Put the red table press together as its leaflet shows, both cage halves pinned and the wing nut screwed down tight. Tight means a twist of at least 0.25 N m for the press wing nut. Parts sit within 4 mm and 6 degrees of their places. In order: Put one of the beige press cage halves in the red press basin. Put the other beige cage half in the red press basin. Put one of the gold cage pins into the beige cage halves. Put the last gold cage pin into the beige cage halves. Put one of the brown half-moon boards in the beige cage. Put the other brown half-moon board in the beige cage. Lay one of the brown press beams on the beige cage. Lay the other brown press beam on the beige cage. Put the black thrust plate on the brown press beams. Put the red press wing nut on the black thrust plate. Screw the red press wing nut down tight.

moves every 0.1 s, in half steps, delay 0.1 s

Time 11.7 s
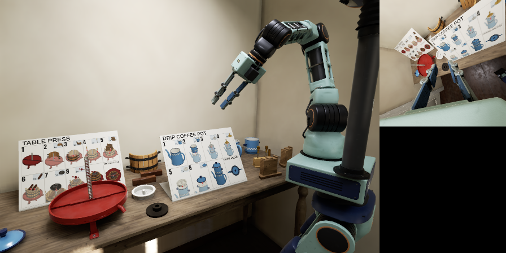C511 R525516439445577532583548528035e631451474

R445538593455576513500e480478444
R453536595458574512500e475480444
R462536596462570513500e468486456
R468534597469566514500e463494471
R472534602470566515500e459504506
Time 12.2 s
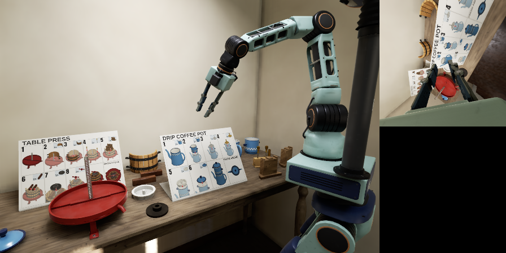C511 R512526466460585533569552449035e625445459

R477538610469570517500e457514537
R483542615469570517500
R492542616472568516500
R500538609476566516500
R510540617476568516500
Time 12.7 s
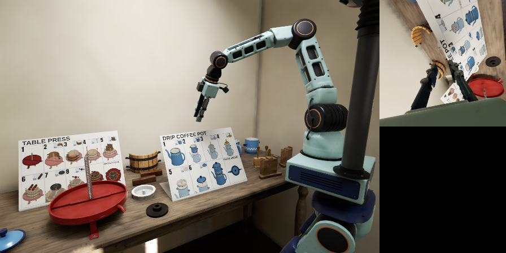C511 R507536496470590532514537408035e614450468

R515544620478568517500
R523548618479566516500
R528552605482562515500e499534557
R530560595486556512500e506542564
R532570587488550512500e506542560
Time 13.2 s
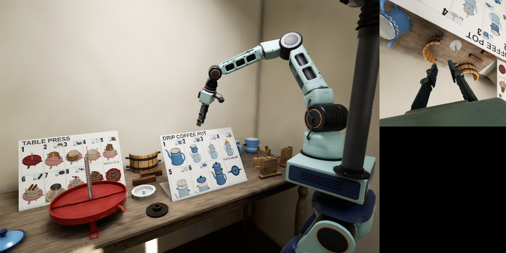C511 R513549527476592530452516413035e611458483

R535580579490546513500e511546560
R534580572491542511500e513548557
R533572562492536509500e514548550
R527556549493530508500e511536537
R518536532497520505500e504520521
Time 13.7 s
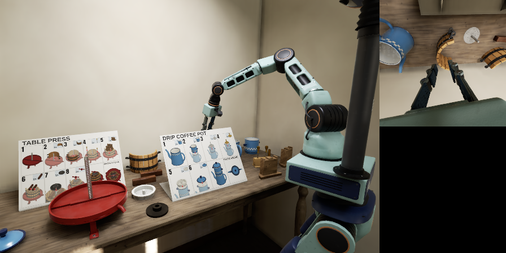C511 R522570547479593529421502438035e614471500

R510522518499512502500
hold
R502502501
hold
hold
hold
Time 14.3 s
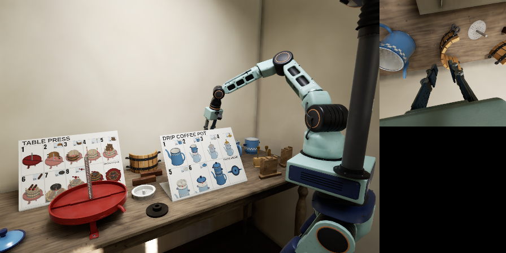C511 R524574551480593530417500445035e615474503

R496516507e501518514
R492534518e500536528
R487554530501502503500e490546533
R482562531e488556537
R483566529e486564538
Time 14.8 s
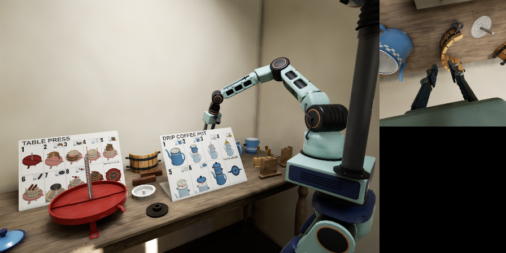C511 R522582555480593530416500445035e614481508

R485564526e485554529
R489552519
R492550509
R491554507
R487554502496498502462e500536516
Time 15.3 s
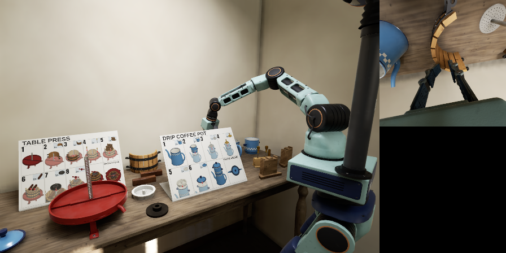C511 R521592562482593533416502446035e609493514

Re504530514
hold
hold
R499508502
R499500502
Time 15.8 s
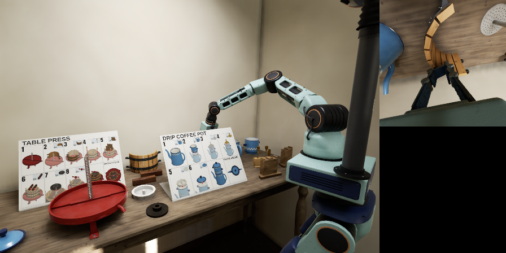C511 R519597561480593531417500445014e610496515

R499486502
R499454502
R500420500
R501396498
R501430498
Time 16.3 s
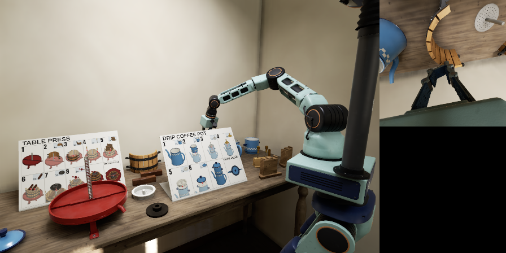C511 R519584561479593531416500445014e612492514

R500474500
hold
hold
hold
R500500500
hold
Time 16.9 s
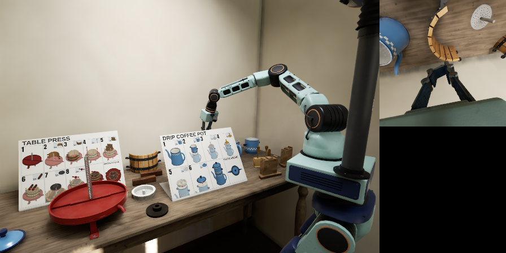C511 R519578561479593531416500445014e613488512

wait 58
R505502499500492500532
R511506497500484500500
R518510497498474499500
R523512497498464499500
R527512497498460499500
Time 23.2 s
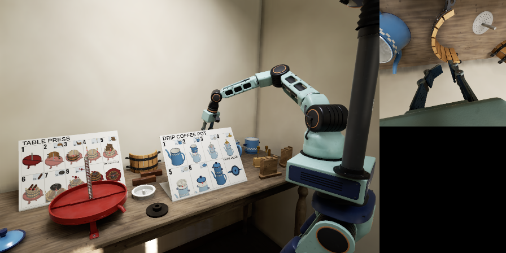C511 R521579560476593528424500436042e617489513

R526514495498462499500
R519512495498470499500
R511506497500480500500
R505502499500490500500
hold
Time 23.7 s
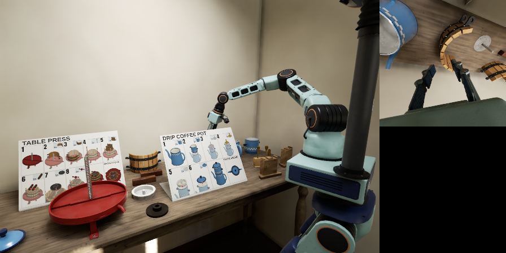C511 R527582560470593519447500416054e628494516

hold
hold
hold
R495518504500500500485
R490534508
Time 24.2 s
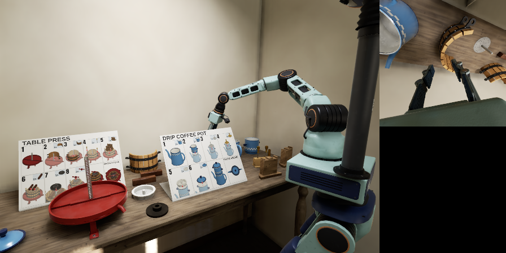C511 R527583560470593519448500415053e627495517

R485548510498500499500
R484550511
R485548510
R489538507
R492524505
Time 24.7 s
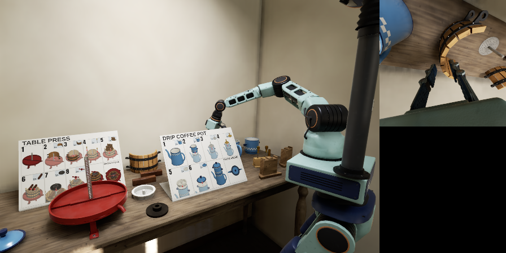C511 R523595562470594518448499415040e623502520

R496514502500500500460
R497506501
hold
R500500500
hold
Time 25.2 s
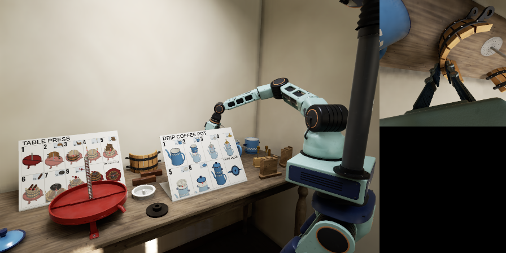C511 R522598563470594518448499415011e621504520

hold
R500498500
R500490500
R500476500
R500446500
R500418500
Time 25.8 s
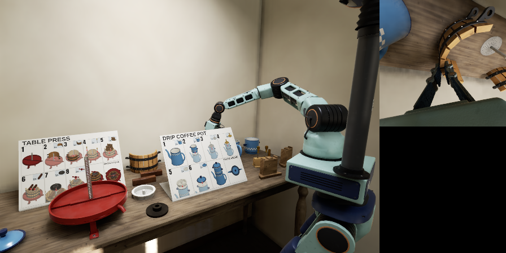C511 R522596563470594518448500415011e621503520

R502390501
R501376498500498500500
R499376497
R502382497
R501378498
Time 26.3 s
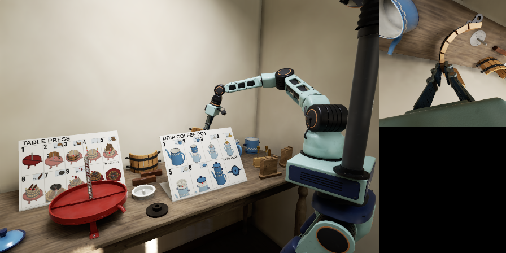C511 R522567562470594518449500414011e623491515

R501376494500498500500
R506376482
R512382468502496501500
R520394451502496501500
R524412435500496500500
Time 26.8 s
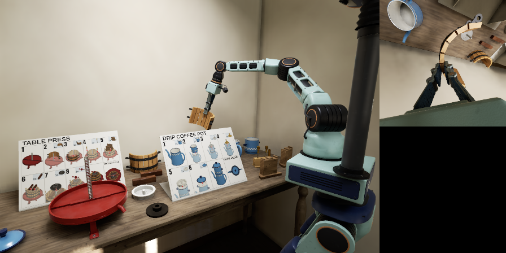C511 R524534558470594517450500413011e624479507

R528434417500494500500
R535456402498494499500e554460460
R536472396497494501500
R532484403497494501500
R524492424
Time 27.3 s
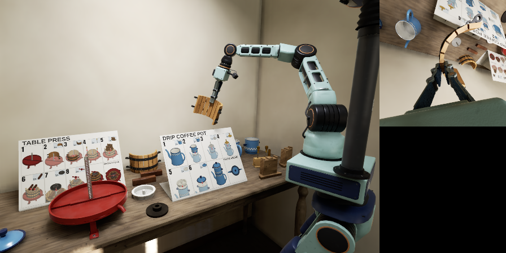C511 R533518532468593516455500411010e639465493

R517494447497496498500
R510498476
R503500495
hold
hold
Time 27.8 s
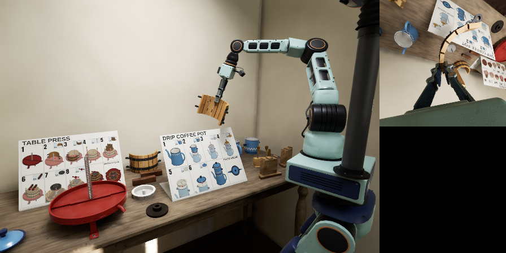C511 R536517523469594515457500410010e642463490

hold
R501496498
R502492497
R506484494500498500500e504492489
R510476492500496500500e505486480
R510470487499496502500e506480471
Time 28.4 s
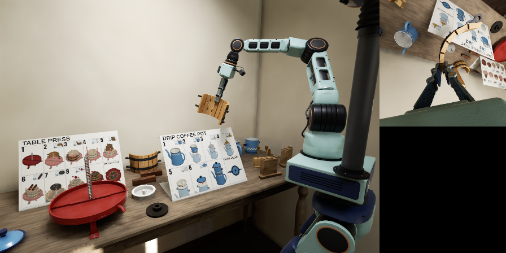C511 R537515522469594514458500409010e643461488

R509466485500494500500e504476463
R509460480500492500500e501472459
R508456475500492500500e499470451
R507454469500492500500e493468445
R502452466500488500500e487468439
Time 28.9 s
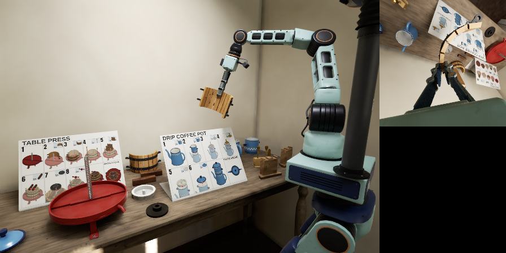C511 R539506517467594512464500407010e643455479

R497452461500486500500e480468435
R492454458500486500500e474468431
R484460456500486500500e466470428
R478464459500486500500e455472427
R476470462500486500500e448478427
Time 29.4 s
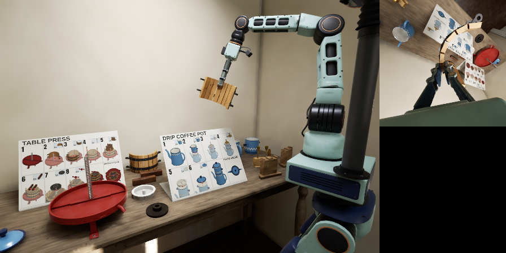C511 R537493505466594508477500403010e635445457

R475478467500486500500e443484427
R475482471500488500500e439488427
R474486473500490500500e436494432
R470488475500490500500e439500445
R462492473500488500500
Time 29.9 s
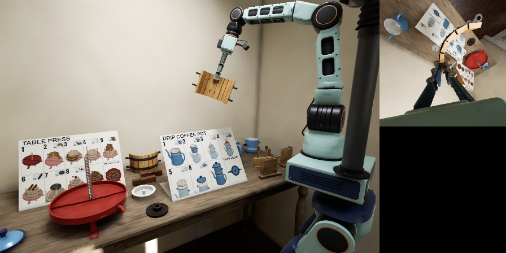C511 R530488498465594504488500401010e621443441

R452498467500484500500e446506477
R443506455500482500500e465506493
R447514452500484500500e480504502
R453520454499486502500e490502506
R456524453499486502500e491502507
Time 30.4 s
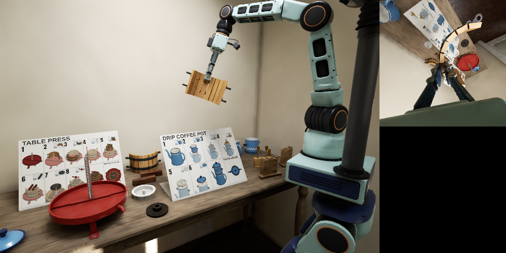C511 R517489487466594500502501400010e609444436

R456530453499486502500e490504506
R456534453499486502500e487504506
R458538454499484502500e484504507
R462540459500486500500e483502509
R466540459498486499500e483504509
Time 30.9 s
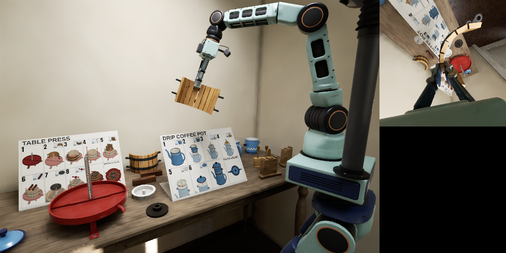C511 R504499473465594494518501402010e605445438

R470538461497488501500e485504510
R472538465499488502500e488504509
R474534469500490500500e487504511
R479530469500490500500e487504511
R482528471500492500500e488504509
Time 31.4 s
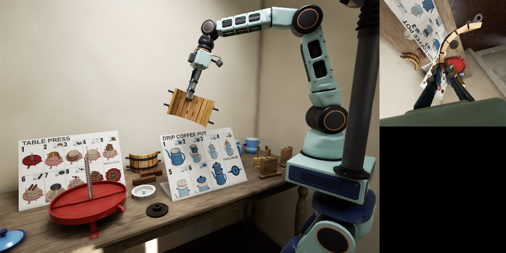C511 R496509464466594491527500404010e602446440

R485526475497492501500e489504510
R487520478497492501500e489504510
R489516484e491502507
R493512484500496500500e494502506
R494508487500496500500e494502506
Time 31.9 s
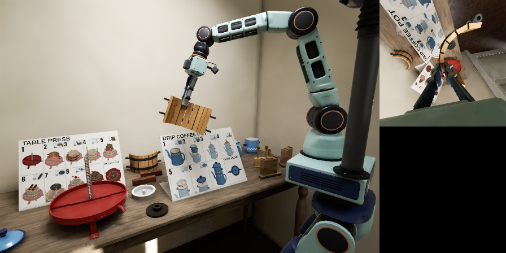C511 R492516458467594488534500406011e599447442

R497506493
R498502496
hold
hold
hold
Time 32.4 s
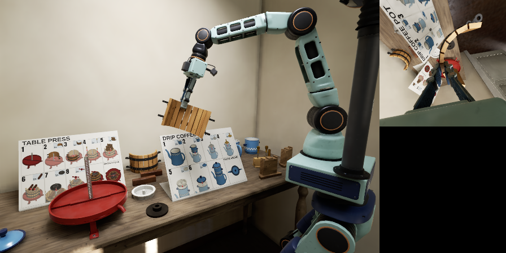C511 R490518456467594488535500407011e599447442

hold
B501502500
B501505500
B502509500
B503512500
B504515500
B505518500
